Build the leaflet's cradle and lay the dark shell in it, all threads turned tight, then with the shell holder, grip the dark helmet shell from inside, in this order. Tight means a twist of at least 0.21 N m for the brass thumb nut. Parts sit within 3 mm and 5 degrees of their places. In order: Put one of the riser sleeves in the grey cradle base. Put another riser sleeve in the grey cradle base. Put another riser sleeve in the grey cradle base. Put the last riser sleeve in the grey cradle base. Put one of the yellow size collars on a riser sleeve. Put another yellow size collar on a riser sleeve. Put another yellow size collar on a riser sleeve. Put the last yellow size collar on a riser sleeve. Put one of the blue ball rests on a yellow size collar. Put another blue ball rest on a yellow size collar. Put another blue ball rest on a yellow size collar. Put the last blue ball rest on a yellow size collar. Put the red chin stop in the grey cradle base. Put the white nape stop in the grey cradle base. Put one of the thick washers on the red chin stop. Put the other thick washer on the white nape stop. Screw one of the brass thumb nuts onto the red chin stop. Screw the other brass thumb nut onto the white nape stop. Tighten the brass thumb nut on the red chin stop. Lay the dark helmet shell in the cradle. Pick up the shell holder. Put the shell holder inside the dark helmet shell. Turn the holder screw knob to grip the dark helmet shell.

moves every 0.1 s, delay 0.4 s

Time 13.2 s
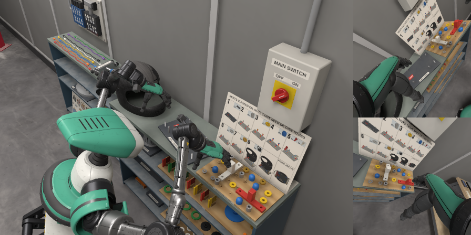C538 R531710448500600499596500528096t515488623i521606624m504606625r487607622l472604602e492700367 L478699521500600500404500473096t515512623i521394624m504394625r487393622l472396602e417699574

hold
R499497500 L499497500
R498491499e503500503 L498492499e505497500
R497484499500500499500e504497504 L497485499500500499500e507492500
R497478499e502490504 L497479499e505485499
R497475499500500499500e499483504 L497475499501500499500e501480498
R499472500e498482506 L498472499e503478496
R500472500e499482507 L500472500e504479495
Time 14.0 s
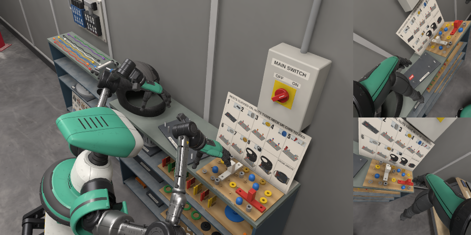C538 R531706448500600499596500528096t515488623i521606624m504606625r487607622l472604602e493700368 L478696521501600500404501473096t515512623i521394624m504394625r487393622l472396602e419697574

R501477500e498483505 L500477501e501481497
R500480500e496482502 L500480500e497480498
R499477500e494479502 L499477499e496477497
R499478500e495480502 L499478500e496479497
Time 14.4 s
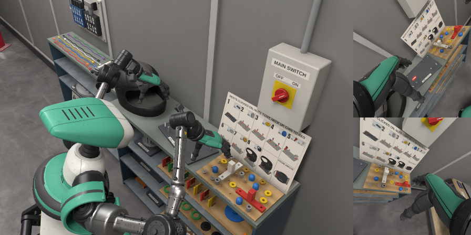C538 R530694448501600499596499528096t515488623i521606624m504606625r487607622l472604602e493692370 L477684520502600501404502473096t515512623i521394624m504394625r487393622l472396602e420688573

R500482500e495484501 L500482500e497483498
R501483500e496484502 L502483501e498483498
R501478500e495481503 L501478500e498480497
R500478500e495480503 L500477500e497479497
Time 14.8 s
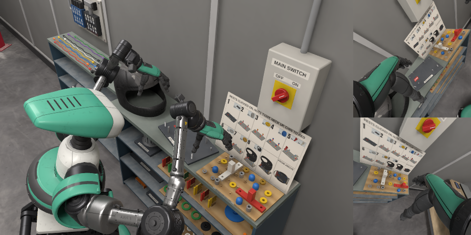C538 R530685448501600499596499528096t515488623i521606624m504606625r487607622l472604602e491684372 L477675520502600501404502473096t515512623i521394624m504394625r487393622l472396602e419680571

R500479500e495482503 L500479500e497480497
R501480500e495482503 L501480500e498481497
R501479500e495482504 L501479500e498480496
R501480500e496482505 L501479501500500501500e499480496
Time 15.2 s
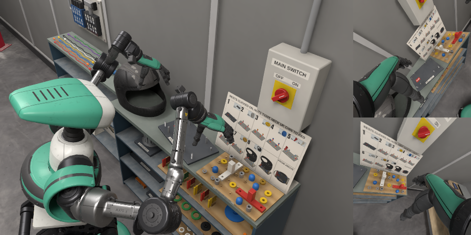C538 R530677448501600499596499528096t515488623i521606624m504606625r487607622l472604602e489676373 L477667520502600501404502473096t515512623i521394624m504394625r487393622l472396602e418672570

R501480500500500501500e497484506 L501479501e501482496
R501483501e498488507 L501482500e503486496
R502489501e498491505 L502488500e501489497
R502495501e499497504 L502494501e502495498
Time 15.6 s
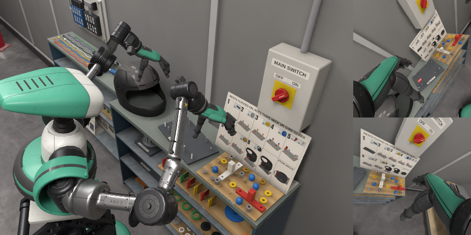C538 R531668448501600499596499528096t515488623i521606624m504606625r487607622l472604602e487669374 L478658521501600501404501473096t515512623i521394624m504394625r487393622l472396602e417664569

R501499500e500503503 L501499501500500501500e505501499
Re501504503
hold
hold
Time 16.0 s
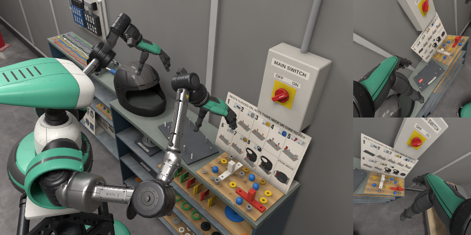C538 R531663448500600499596500528096t515488623i521606624m504606625r487607622l472604602e486665377 L478653521501600501404501473096t515512623i521394624m504394625r487393622l472396602e417659568

hold
B501500502
B506498509
B513496521
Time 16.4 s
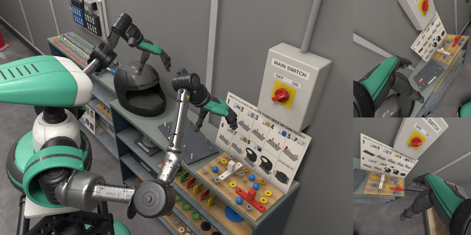C538 R532664448500600499596500528096t515488623i521606624m504606625r487607622l472604602e486666377 L479653521500600501404500473096t515512623i521394624m504394625r487393622l472396602e418660567

B520494532
B527492542
L503500501 B532491550
B536491557
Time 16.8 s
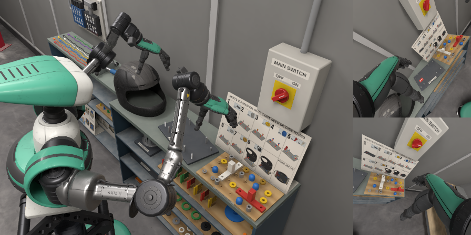C538 R533663452501600500595500531096t515488623i521606624m504606625r487607622l472604602e491666380 L478652523500600501404500471096t515512623i521394624m504394625r487393622l472396602e418660568

B538490560
B538490561
B537490558
B534491554
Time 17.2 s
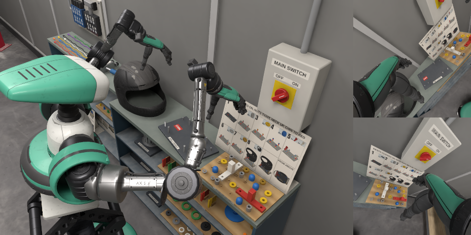C538 R545663473500600500590500544096t515488623i521606624m504606625r487607622l472604602e512666395 L481653535500600501409500458096t515512623i521394624m504394625r487393622l472396602e414660571

B530491548
B524493539
R497498499500500500500 B518495528
B510497516
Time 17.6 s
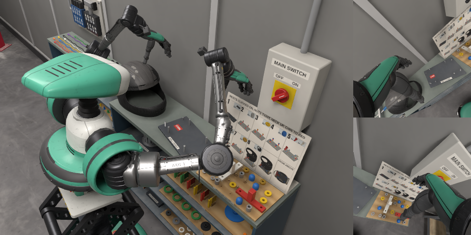C538 R554663499500600499581500558096t515488623i521606624m504606625r487607622l472604602e535666417 L481653550500600500418500443096t515512623i521394624m504394625r487393622l472396602e408660575

hold
R498498498
hold
hold
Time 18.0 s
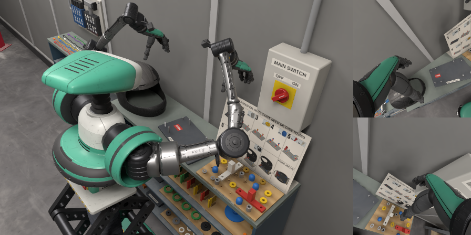C538 R557664514500600499576501565096t515488623i521606624m504606625r487607622l472604602e545666430 L480653558499600500423500436096t515512623i521394624m504394625r487393622l472396602e405660576

hold
hold
hold
hold
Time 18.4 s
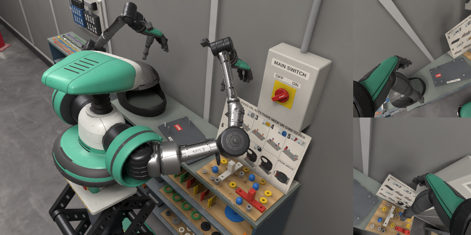C538 R557663514500600499576500565096t515488623i521606624m504606625r487607622l472604602e545666430 L479653558500600501423500436096t515512623i521394624m504394625r487393622l472396602e405660576

L499499499
hold
hold
Rr500499500
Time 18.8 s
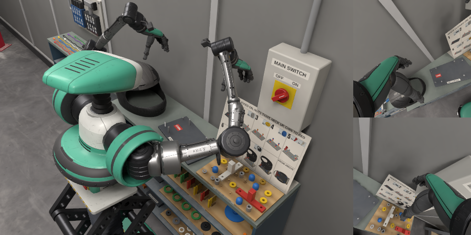C538 R557663514500600499576500565096t515488623i521606624m504606625r487607622l472604602e545666430 L479653558500600501423500436096t515512623i521394624m504394625r487393622l472396602e405660576

Ri501500500m501500500r500482501l500495503
Ri502500500r501452490l503467506
Ri502500500m502500500r502438461l507440489
Rr502457449l507443460 L500500500
Rr501483462l502471455
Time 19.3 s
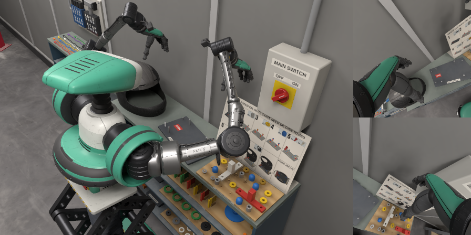C538 R557663514500600499576500565096t515488623i521606624m504606625r487602622l472603603e545666430 L479653558500600501423500436096t515512623i521394624m504394625r487393622l472396602e405660576

Rr501498481l500495470
Rl500501489
R499499498t500502501i500495501m500498500r500500495l501500496 L499499501
R496495489500503500500t500507501i500489501m500492500r500500498e501494490 L495495510500501500500e488495500
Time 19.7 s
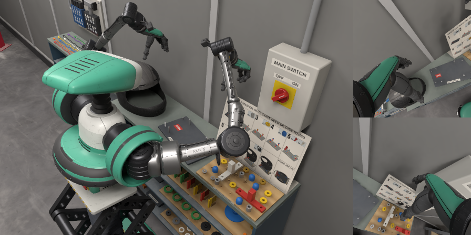C538 R557663514500600499576500565096t515488623i523606624m506606625r489541574l478537571e545666430 L479653558500600501423500436096t515512623i521394624m504394625r487393622l472396602e405660576

R493491477500507500500t500511501i501486501m500488500e500484477 L489491520e474492498
R488490463500511500500t500513501i501488500m500488500e499479463 L480491533500502500500e463492497
R483492452500512500500t500512500i500489500m500488500e496479453 L474493542500503499500e457499496
R482501446500514500500t500512500i500489500m500488500e493483448 L472498548500503499500e463505496
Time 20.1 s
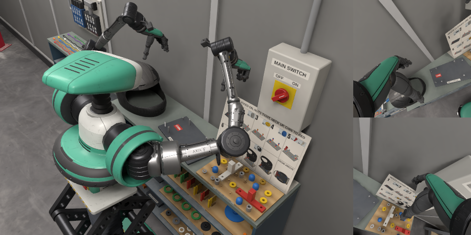C538 R556663512500600499577500564096t515491624i523600625m506603625r490540567l479539560e545665429 L479652559499600501423500437096t515512623i521394624m504394625r487393622l472396602e404659576

R483508447500514501500t500512500i500488500m500488500e489486447 L472501550500503500500
R487523456500514501500t500512500i500488500m500488500e489496455 L475509549500503500500
R490540467499515501500t500511500i500489500m500488500e493510465 L476519545500503500500
R493552477499515501500t500510500i500494500m500489500e495515476 L481534537500503500500
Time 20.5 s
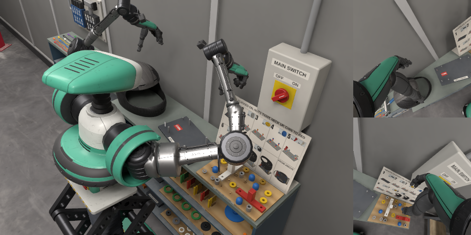C538 R550661494501600500587499550064t515506624i524584626m506587625r490540566l479539560e544657411 L469650576500600500421500439096t515512623i521394624m504394625r487393622l472396602e388658574

R495555484499514501500t500508500i500496500m500495500 L486545527500503500500
R496556489499514501500t500503500m500497500 L490552517500503500500
R497558491499515501500i500498500 L493555511501503500500
R498557493500515500500t500506499i500496499m500495499r500500498l500500498 L496552507501503500500
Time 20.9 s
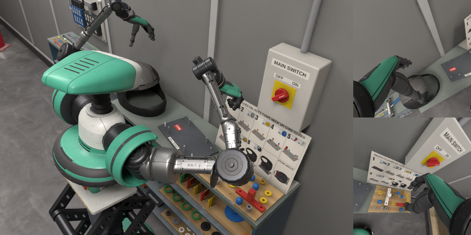C538 R546678478500600500596500528034t515521625i524570626m506571625r490540566l479539560e540660394 L459660596499600500417499444096t515512623i521394624m504394625r487393622l472396602e376664572

R499558494500514500500t500501500i500500499m500499500r500500499l500500499 L498548504500502500500
R499558496500514500500i500501500e503516503 L499541502500502500500
R499558497499514500500t500498500r500500501l500500501e504513509 L499535501500502500500
R499557498499514500500 L499521500
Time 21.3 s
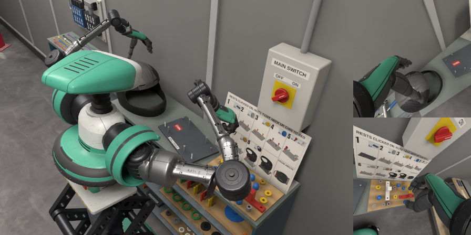C538 R544699475500600500600500510029t515524624i524567625m506569625r490540566l479539560e540667391 L456680600499600501415499447096t515512623i521394624m504394625r487393622l472396602e364670566

R500557498500515500500
R500557498500514500500
R500554498500513500500
R500553499500513500500e504518516
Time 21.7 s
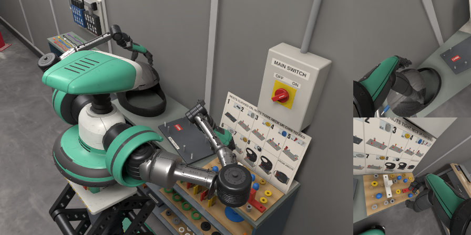C538 R544723474499600499599501490029t515525624i524569625m506568625r490540566l478539559e542673394 L456694600499600500414499449096t515512623i521394624m504394625r487393622l472396602e358671563

R499550499500513500500
R499533500500508500500
R499513500500503500500 L500499500
hold
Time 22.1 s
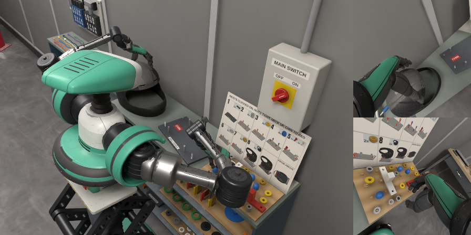C538 R544747473499600499595501470029t515525624i524569625m506568625r490540566l478539560e543682400 L456694600499600500414499449096t515512623i521394624m504394625r487393622l472396602e358671563

hold
hold
hold
hold
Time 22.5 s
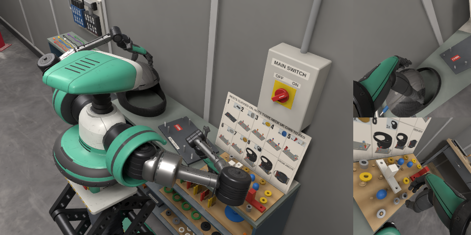C538 R544755473499600499593501463029t515525624i524569625m506568625r490540566l478539560e544686404 L456694600499600500414499449096t515512623i521394624m504394625r487393622l472396602e358671563

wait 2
R502502502500494500500
R503506504500489499500
R502513503
R500518501500497500500
R500516500
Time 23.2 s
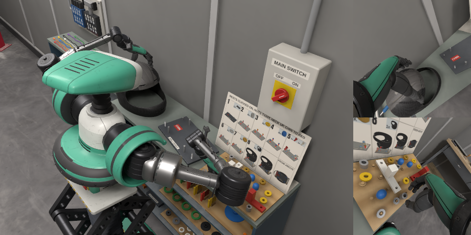C538 R544755473499600499593501464029t515525624i524569625m506568625r490540566l478539560e544686403 L456694600499600500414499449096t515512623i521394624m504394625r487393622l472396602e358671563

R500510500
hold
hold
hold
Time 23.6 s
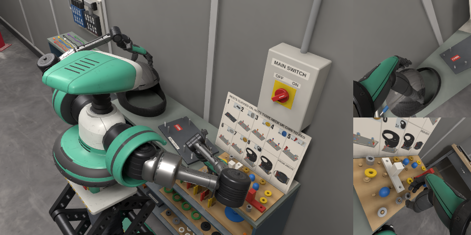C538 R545761474499600499596500473029t515525624i524569625m506568625r490540566l478539560e543688403 L456694600499600500414499449096t515512623i521394624m504394625r487393622l472396602e358671563

R500500500t500505500i500495500m500495500
hold
Ri500495500m500495500
Rt500504500i500495500m500495500
hold
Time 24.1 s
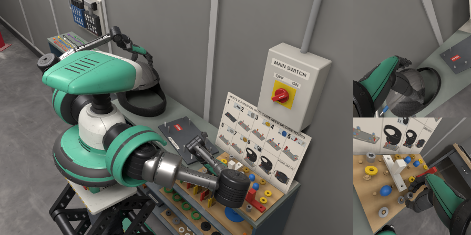C538 R545763474499600499596500473029t515525624i524568625m506568625r490540566l478539560e543688403 L456694600499600500414499449096t515512623i521394624m504394625r487393622l472396602e358671563

Rt500504500
Rt500503499m500499499
Rt500507498i499497499m500497498r500500498l501501498
Rt501510497i499495498m500495498r500500497
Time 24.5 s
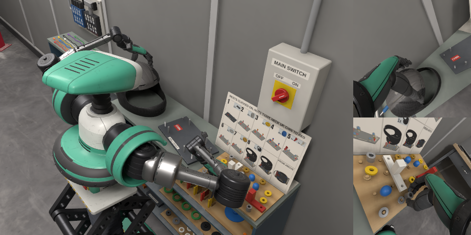C538 R545763474499600499596500473017t515530624i524562626m506562626r490540566l478539560e543688403 L456694600499600500414499449096t515512623i521394624m504394625r487393622l472396602e358671563

Rm500495498l501501497
R500497499t501511497i499494498m500494498r500500497
R500492499r500500497l500500498
R500486500501499500500r500500497l500500498
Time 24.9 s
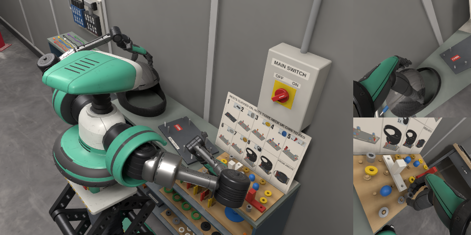C538 R545763474499600499596500473015t515531624i524561626m506561625r490540565l479539559e543688403 L456694600499600500414499449096t515512623i521394624m504394625r487393622l472396602e358671563

R499480501500498500500r500500497l500500498
R498474506500495500500e502487499
R495468516500491500500r500501497l500501498
R492470529500488500500
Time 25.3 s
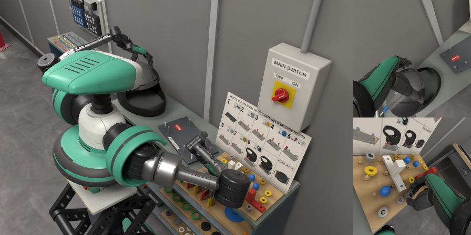C538 R545761474499600499596500473014t515532624i524561625m506560625r490540562l479540556e543687402 L456694600499600500414499449096t515512623i521394624m504394625r487393622l472396602e358671563

R488479543500486500500
R486488552500484500500r500501498l500501498
R485495555500484500500e503500547
R484498556500484500500e500499547
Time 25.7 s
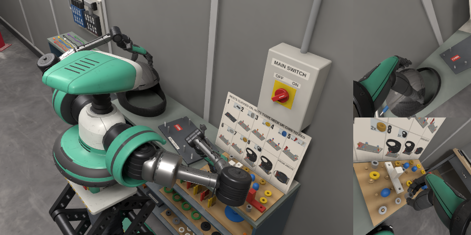C538 R543749478500600500598500482013t515532624i524561625m506560625r490540558l478541553e544683405 L456694600499600500414499449096t515512623i521394624m504394625r487393622l472396602e358671563

R484500555500484500500r499502499e497500546
R485500555501484500500e494501543
R485500555501485500500e491501542
R485499556501485499500e489501541
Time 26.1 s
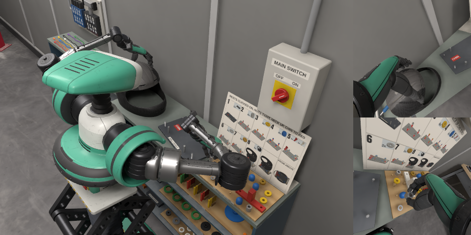C538 R538745499500600499600500504013t515532624i524561625m506560625r490541556l478542551e546683424 L456694600499600500414499449096t515512623i521394624m504394625r487393622l472396602e358671563

R485500556501484499500e487501540
R485500555501484500500e485501538
R485499556501484500500e482500537
R485500555501484500500e479501536
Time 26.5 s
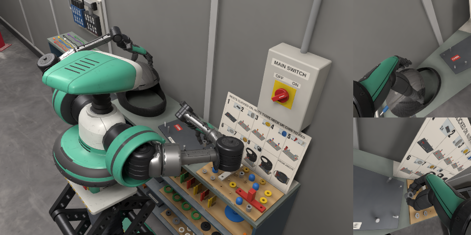C538 R531745523500600498597501526013t515532624i524561625m506560625r490543556l478542551e542683442 L456694600499600500414499449096t515512623i521394624m504394625r487393622l472396602e358671563

R485500555501484500500e477502535
R486500553502485500500e475502534
R487502549502487500500e474503531
R490505540501489499500
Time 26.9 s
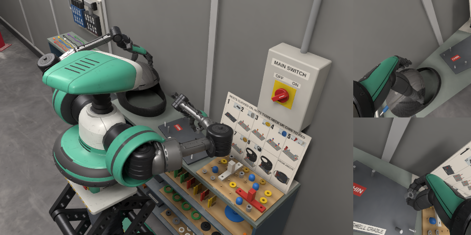C538 R525745546500600498588501548013t515532624i524561625m506560625r490543556l478542551e534683458 L456694600499600500414499449096t515512623i521394624m504394625r487393622l472396602e358671563

R493508529501491499500
R496508517501494500500
Re496508502
hold
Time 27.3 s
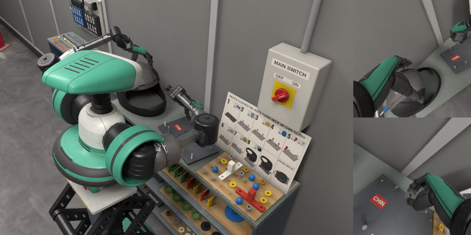C538 R519746567500600498576501564013t515532624i524561625m506560625r490543556l478542551e523684472 L456694600499600500414499449096t515512623i521394624m504394625r487393622l472396602e358671563

R501501499
R501500500501500499500
hold
hold
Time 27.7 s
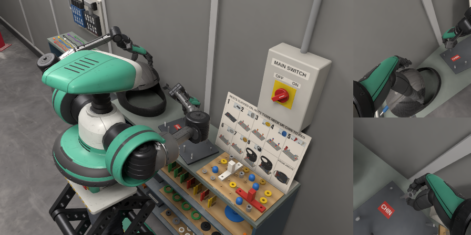C538 R517748573500600498572501570013t515532624i524561625m506560625r490543556l478542551e520687474 L456694600499600500414499449096t515512623i521394624m504394625r487393622l472396602e358671563

hold
hold
hold
R501502500t502511497
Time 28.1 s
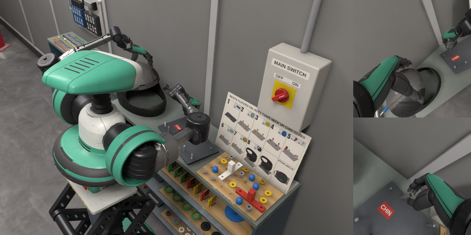C538 R517748573501600499572500570013t515532624i524560625m506560625r490543556l478542551e520687474 L456694600499600500414499449096t515512623i521394624m504394625r487393622l472396602e358671563

R501505501e498507500
R502506501e497510500
R502506501e497510500
R501505500
R500506500
R500505500
R500505500
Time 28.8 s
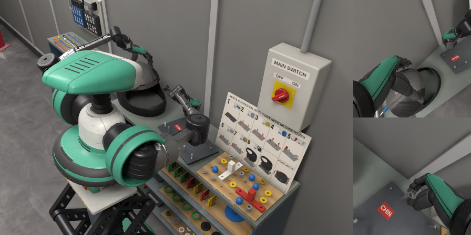C538 R518750574501600499572500570013t515532624i524561625m506560625r490543556l478542551e519690474 L456694600499600500414499449096t515512623i521394624m504394625r487393622l472396602e358671563

hold
hold
hold
hold
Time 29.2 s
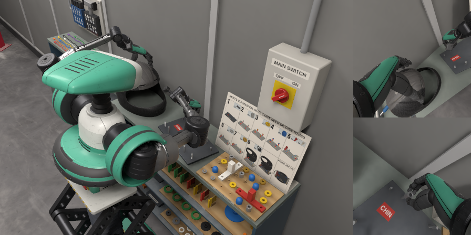C538 R518753574501600499572500570013t515532624i524561625m506560625r490543556l478542551e519692474 L456694600499600500414499449096t515512623i521394624m504394625r487393622l472396602e358671563

R500505500
R500510500
R500513499 L500500500
R500513499
R500513500
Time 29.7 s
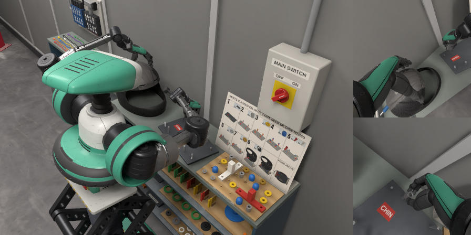C538 R518753574501600499572500570013t515532624i524561625m506560625r490543556l478542551e519692474 L456694600499600500414499449096t515512623i521394624m504394625r487393622l472396602e358671563

R500512500
R500509500
R500505500
R500502500
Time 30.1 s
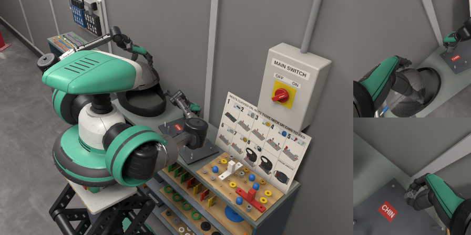C538 R518759574501600499571500570013t516532624i524561625m506560625r490543556l478542551e517695474 L456694600499600500414499449096t515512623i521394624m504394625r487393622l472396602e358671563

hold
hold
Rt501505498i499497499m500498499
Rt500499500i500499500m500499500
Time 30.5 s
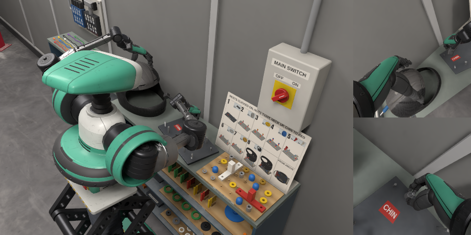C538 R518762574501600499572500570013t516532624i524561625m506560625r490543556l478542551e516696474 L456694600499600500414499449096t515512623i521394624m504394625r487393622l472396602e358671563

Ri500501500m500501500
Rt500499500i500502500m500502500
Rt500498500i500503500m500503500
Rt500497500i500503500m500503500
Rt500495500i500506500m500507500r500498504l501498502
Rt500497500r500499504l500499503
Rr500498507l501498506
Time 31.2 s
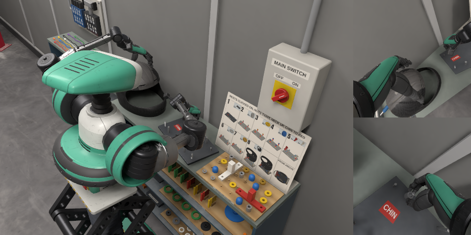C538 R518762574501600499572500570017t515530624i524562625m506562625r490543556l478542551e516696474 L456694600499600500414499449096t515512623i521394624m504394625r487393622l472396602e358671563

Rl500500504
R500492499500501500500r500500504l500500502
R500478499500502501500r500500502l500500502
R503465494500505501500r500500502e512483497
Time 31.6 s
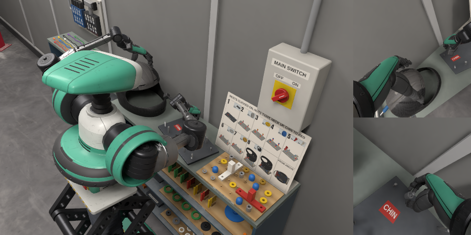C538 R518762574501600499572500570028t515525624i524568625m506568625r490542559l478541553e516696474 L456694600499600500414499449096t515512623i521394624m504394625r487393622l472396602e358671563

R506457485500509500500e517479492
R511460473500512500500r500500502l501500501e524482483
R517470460500513500500e529488473
R521484450499513501500e531495466
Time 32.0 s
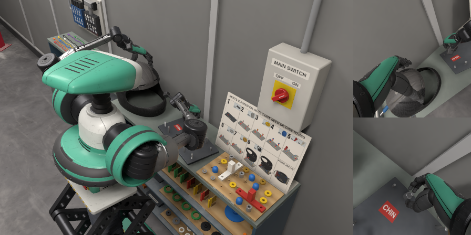C538 R518756574500600499573500568028t515525624i524569625m506569625r490541564l478540558e519693473 L456694600499600500414499449096t515512623i521394624m504394625r487393622l472396602e358671563

R522493446499513501500l500499501e528498462
R523499446499513501500e525501461
R523500446499513500500e522501460
R522501445498513500500e519501459
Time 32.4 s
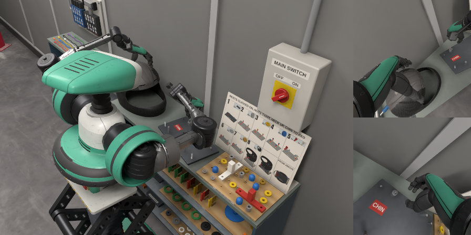C538 R523742561501600500583499555028t515525624i524569625m506569625r490541566l479540559e530687463 L456694600499600500414499449096t515512623i521394624m504394625r487393622l472396602e358671563

R522500445499514500500e516500458
R523501445499514501500e513499456
R523501445499513501500e510499455
R523500445499513501500e507498456
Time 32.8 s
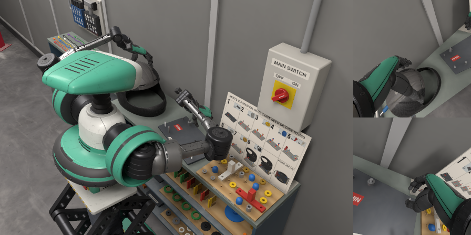C538 R533741539500600500592500539028t515525624i524569625m506569625r490541566l478539560e540687446 L456694600499600500414499449096t515512623i521394624m504394625r487393622l472396602e358671563

R522501445499513500500e505497455
R522501445499514500500e502497454
R523500445499514500500e499496453
R523500445499513501500e495495453
